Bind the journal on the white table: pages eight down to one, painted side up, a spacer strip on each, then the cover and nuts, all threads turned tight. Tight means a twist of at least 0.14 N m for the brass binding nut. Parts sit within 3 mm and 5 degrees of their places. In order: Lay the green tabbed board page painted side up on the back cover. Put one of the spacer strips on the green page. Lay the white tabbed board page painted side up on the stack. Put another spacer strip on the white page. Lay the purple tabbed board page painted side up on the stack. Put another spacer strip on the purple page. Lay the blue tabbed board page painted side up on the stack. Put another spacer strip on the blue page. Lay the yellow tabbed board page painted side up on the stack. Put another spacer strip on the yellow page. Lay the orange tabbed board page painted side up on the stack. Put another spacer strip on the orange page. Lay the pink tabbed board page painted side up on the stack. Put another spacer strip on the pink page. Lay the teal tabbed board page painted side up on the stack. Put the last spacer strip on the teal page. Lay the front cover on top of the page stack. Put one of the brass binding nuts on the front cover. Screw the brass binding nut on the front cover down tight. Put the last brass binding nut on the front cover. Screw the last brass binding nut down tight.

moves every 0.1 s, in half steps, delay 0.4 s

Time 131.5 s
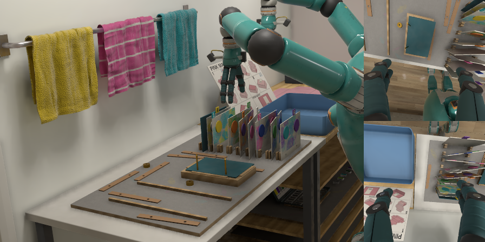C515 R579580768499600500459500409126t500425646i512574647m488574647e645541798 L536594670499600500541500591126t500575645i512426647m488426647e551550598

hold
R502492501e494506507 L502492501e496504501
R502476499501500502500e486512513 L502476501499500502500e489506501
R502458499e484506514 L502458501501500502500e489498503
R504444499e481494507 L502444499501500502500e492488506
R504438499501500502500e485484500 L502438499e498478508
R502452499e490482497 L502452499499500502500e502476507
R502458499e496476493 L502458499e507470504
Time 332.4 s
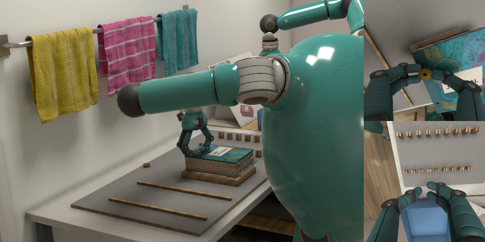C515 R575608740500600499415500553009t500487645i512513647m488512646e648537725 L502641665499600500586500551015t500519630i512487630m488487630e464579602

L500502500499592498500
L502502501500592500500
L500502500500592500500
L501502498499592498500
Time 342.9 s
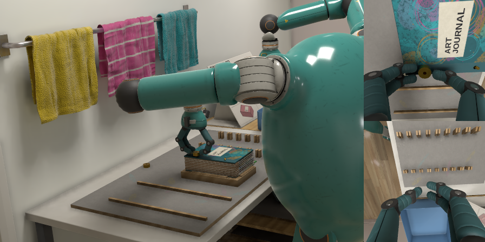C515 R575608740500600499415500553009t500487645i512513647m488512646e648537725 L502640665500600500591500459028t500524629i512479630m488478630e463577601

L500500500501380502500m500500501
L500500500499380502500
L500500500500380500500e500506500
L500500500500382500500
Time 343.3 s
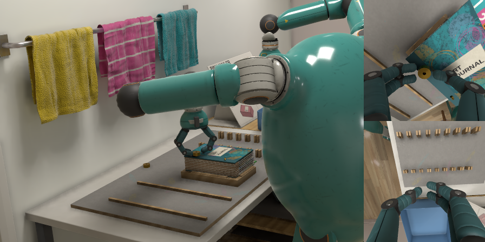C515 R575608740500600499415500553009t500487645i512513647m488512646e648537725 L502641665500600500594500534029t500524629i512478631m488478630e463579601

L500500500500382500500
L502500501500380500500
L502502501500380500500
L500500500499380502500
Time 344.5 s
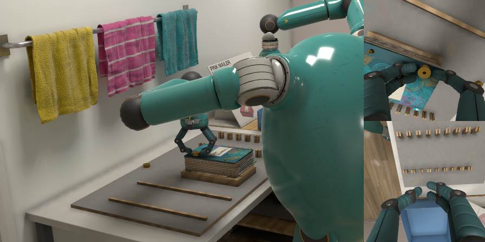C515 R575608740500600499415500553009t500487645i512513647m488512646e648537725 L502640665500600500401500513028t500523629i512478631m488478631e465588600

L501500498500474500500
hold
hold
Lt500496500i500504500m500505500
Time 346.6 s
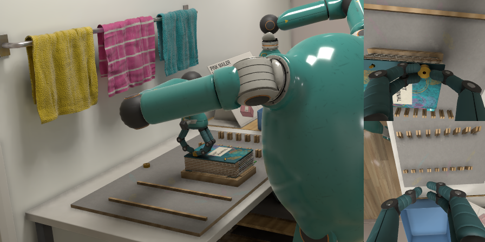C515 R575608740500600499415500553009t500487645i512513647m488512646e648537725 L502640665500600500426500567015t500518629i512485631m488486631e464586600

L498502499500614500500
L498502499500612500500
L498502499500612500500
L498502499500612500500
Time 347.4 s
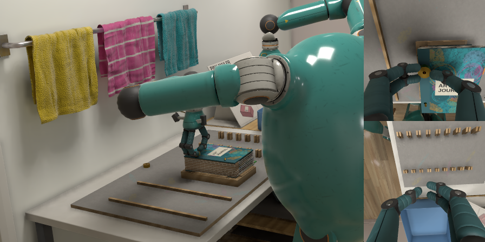C515 R575608740500600499415500553009t500487645i512513647m488512646e647537725 L502640665499600500575501566015t500518629i512485631m488486631e463580601

L498502499500612500500
L500502500500614500500
L500502500499614498500
L500502500499614498500
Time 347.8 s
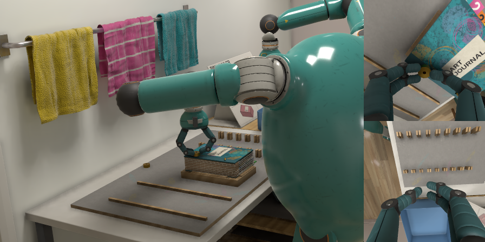C515 R575608740500600499415500553009t500487645i512513647m488512646e648537725 L502640665500600500600500499015t500518629i512485631m488486631e463578601

L500502500500612500500
L501502498500614500500
L501502498498614499500e499484502
L501502498498606499500
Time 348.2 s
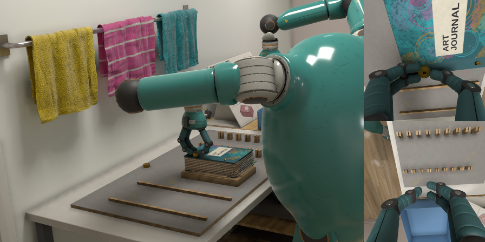C515 R575608740500600499415500553009t500487645i512513647m488512646e647537725 L502640665500600500566501425015t500518629i512485631m488486631e463576601

L501502498500566500500
L499502498501524498500
hold
hold
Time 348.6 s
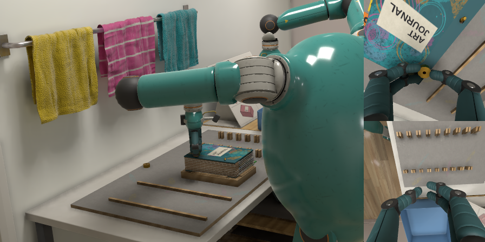C515 R575608740500600499415500553009t500487645i512513647m488512646e648537725 L502640665499600500488500401015t500518629i512485631m488486631e463574601

L501502498498488501500t500495497i500506497m500506497
L502502501498470501500t500498499i500502499m500502499
L502502501500434500500t500501500i500499500m500499500
L500502500502400501500t500502500i500497500m500498500
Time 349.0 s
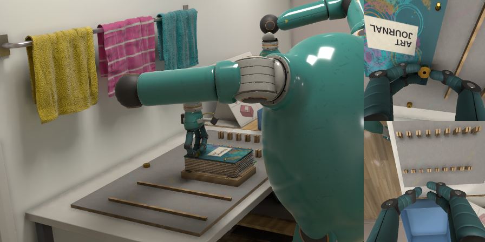C515 R575608740500600499415500553009t500487645i512513647m488512646e647537725 L502640665500600501459501409015t500518629i512485631m488486631e463573601

L500502500500382500500t500504500i500496500m500496500
L500500500499378502500t500505500i500495500m500495500
L502500501499380502500t500506500i500494500m500493500
L502500501502382501500t500502501
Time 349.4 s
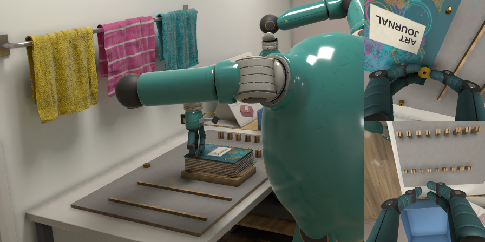C515 R575608740500600499415500553009t500487645i512513647m488512646e647537725 L502641665500600500492500400016t500519629i512485631m488486631e463574601

L500500500502382501500
L500500500499380502500t500499500
L501500502499380502500
L499500502502380501500e500506500
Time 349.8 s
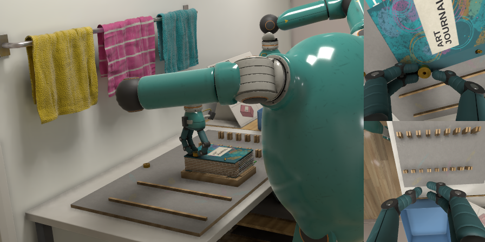C515 R575608740500600499415500553009t500487645i512513647m488512646e648537725 L502641665500600500573500431027t500524629i512479631m488480631e463577601

L500500500502380501500
L500500500500380500500
L500500500499380502500
L500500500499380502500
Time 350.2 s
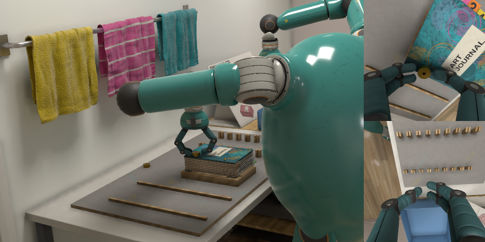C515 R575608740500600499415500553009t500487645i512513647m488512646e648537725 L502641665500600500600500502029t500524629i512477631m488478631e464579601

L500500500500380500500
L500500500500380500500
L502500501501380502500
L502500501501380502500
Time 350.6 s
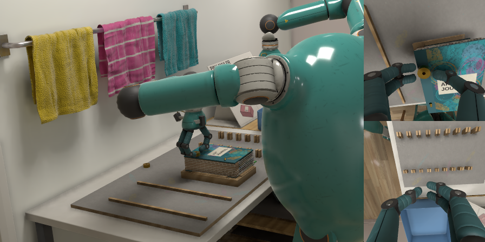C515 R575608740500600500415500553009t500487645i512513647m488512646e648537725 L502641665499600500553500585029t500524629i512477631m488478631e464581601

L500500500500380500500
L500500500500382500500
L500500500500380500500
L500500500500380500500
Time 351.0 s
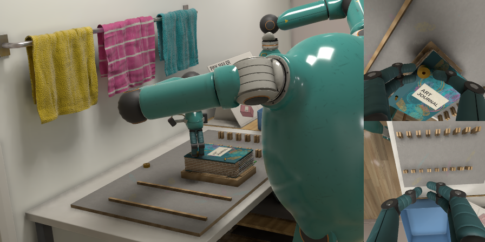C515 R575608740500600499415500553009t500487645i512513647m488512646e648537725 L502641665499600500467500594029t500524629i512477631m488478631e464584600

L500502500499382502500
L500500500499380502500e504512501
L500500500502380501500
L500500500502388501500
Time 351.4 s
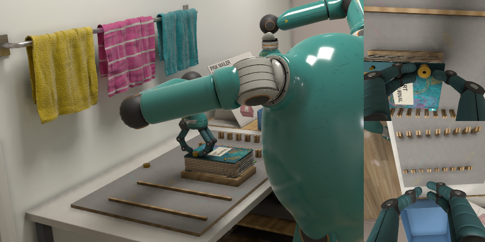C515 R575608740500600499415500553009t500487645i512513647m488512646e648537725 L502640665500600500410500544029t500524629i512477631m488478631e465587600

L502500501500430500500
hold
hold
L498502499500500500500
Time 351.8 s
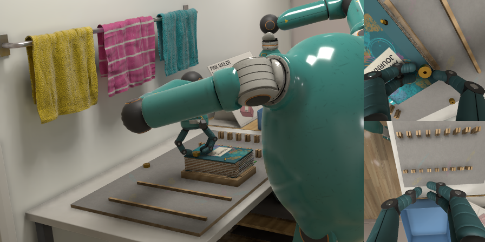C515 R575608740500600499415500553009t500487645i512513647m488512646e648537725 L502641665500600500409500458029t500524629i512477631m488478631e466590600

Lt500495500i500505499m500505499
L499500498t500491501i500509500m500509500
L499500498t500498499i500502499m500502499
L499500498t500497498i500503498m500503498
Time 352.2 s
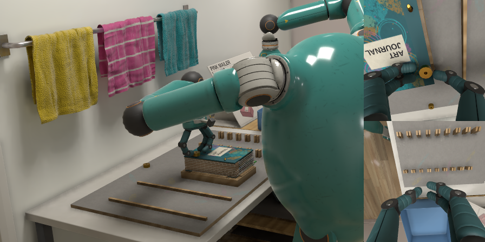C515 R575608740500600499415500553009t500487645i512513647m488512646e648537725 L502641665500600500426500433029t500524629i512477631m488478631e466592600

Lt500496496i500503497m500503497
Lt500493497i500505498m500505498
L500500500500508500500t500495498
L502500501500546500500t500496499
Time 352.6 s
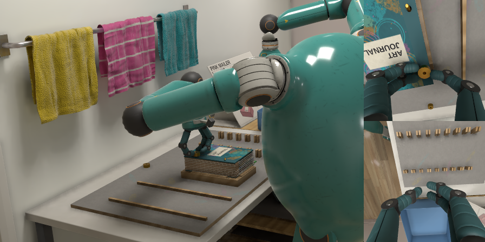C515 R575608740500600499415500553009t500487645i512513647m488512646e648537725 L502641664500600500426500432019t500519629i512483630m488483631e466592599

L502502501500588500500t500495499i500504499m500504499
L500502500498608499500t500494498m500505499
L500502500498612499500i500505498m500505498
L501502498498614499500t500493497m500506498
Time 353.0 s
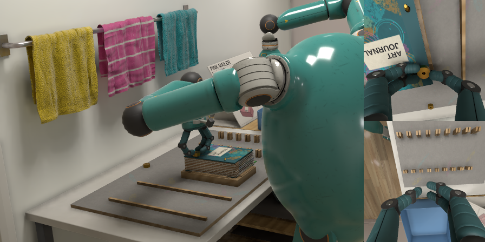C515 R575608740500600499415500553009t500487645i512513647m488512646e648537725 L502641664500600500422500437015t500517628i512484629m488484629e466591599

L501502498501614498500
L501502498499614498500
L501502498498612499500
L501502498500612500500
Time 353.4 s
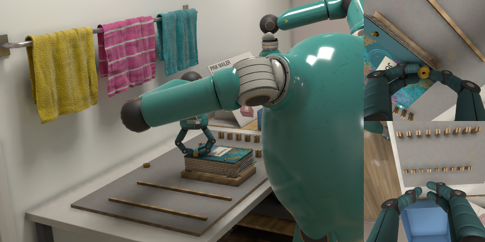C515 R575608740500600499415500553009t500487645i512513647m488512646e648537725 L502640665500600500401500511015t500517628i512484630m488485630e465588600

L501502498500614500500
L499504496498614499500
L499504496498612499500
L499502496498612499500
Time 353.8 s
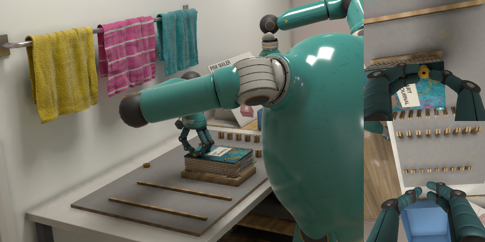C515 R575608740500600499415500553009t500487645i512513647m488512646e648537725 L502640665500600500434500575015t500517628i512485630m488485630e464585600

L499502496498612499500
L499504498498614499500
L497504497499614498500e496482499
L497504497499614498500
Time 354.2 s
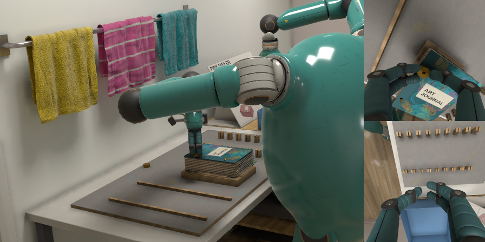C515 R575608740500600499415500553009t500487645i512513647m488512646e648537725 L502640665500600500522500598015t500517628i512485630m488485630e464582600

L497504497500612500500
L497504497500612500500
L497504497500612500500
L497504497498612499500
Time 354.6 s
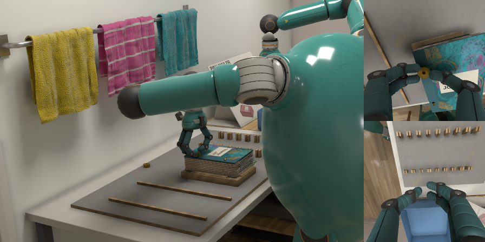C515 R575608740500600499415500553009t500487645i512513647m488512646e648537725 L502640665500600500582500557015t500517628i512485630m488485630e463579601

L497504497498612499500
L496504499499612498500
L496504499499612498500
L496504499500614500500
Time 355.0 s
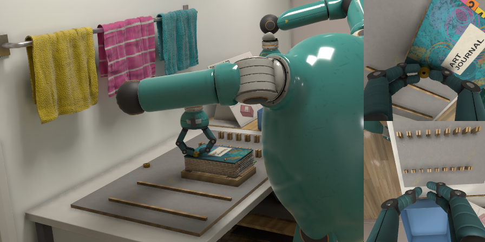C515 R575608740500600499415500553009t500487645i512513647m488512646e648537725 L502641665499600500595501467015t500517628i512485630m488485630e463577601

L496504499500614500500
L496504499500612500500
L496504499498604499500
L498504499498566499500
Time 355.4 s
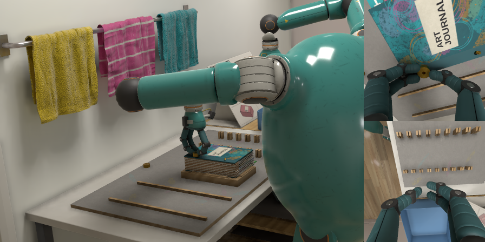C515 R575608740500600499415500553009t500487645i512513647m488512646e648537725 L502641665500600500549500413015t500517628i512485630m488485630e463575601

L498504499500526500500
L498504499500504500500
hold
L498504499498496499500t500495498i500504499m500505498
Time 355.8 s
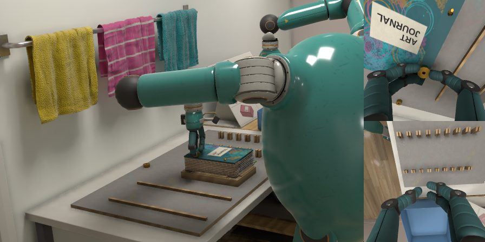C515 R575608740500600499415500553009t500487645i512513647m488512646e648537725 L502641665499600500470500405015t500517628i512484630m488485630e463574601

L500504500500488500500t500498499i500501499m500502499
L500504500500472500500t500501500i500499500m500499500
L500504500500434500500t500502500i500497500m500498500e499500502
L499502502500398500500t500504500i500496500m500496500
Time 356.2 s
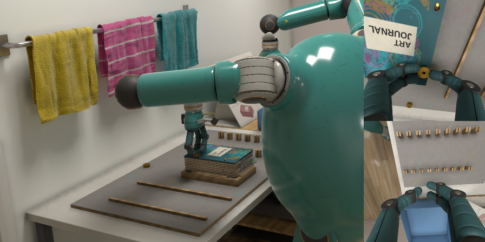C515 R575608740500600499415500553009t500487645i512513647m488512646e648537725 L502641665499600500459500409015t500517628i512484630m488485630e463574601

L499500502500382500500t500505501i500495500m500495500
L500500500499380502500t500505501m500495500
L500502500499380502500i500497501
L500500500501380502500
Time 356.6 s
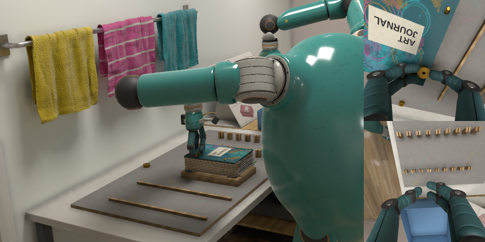C515 R575608740500600499415500553009t500487645i512513647m488512646e648537725 L502641665500600500482500402017t500517628i512483630m488484630e463574601

L500500500502380501500
L500500500500380500500
L500500500499380502500
L502500501499380502500
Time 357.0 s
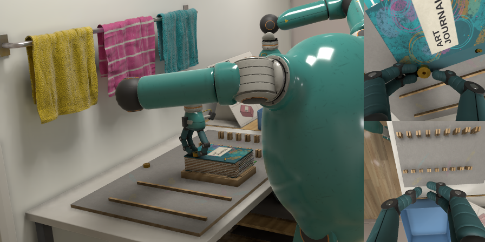C515 R575608740500600500415500553009t500487645i512513647m488512646e648537725 L502641665500600500564500423027t500523629i512479630m488479630e463576601

L502502501502380501500
L500502500502380501500
L500500500499382502500
L500500500499380502500e502506501
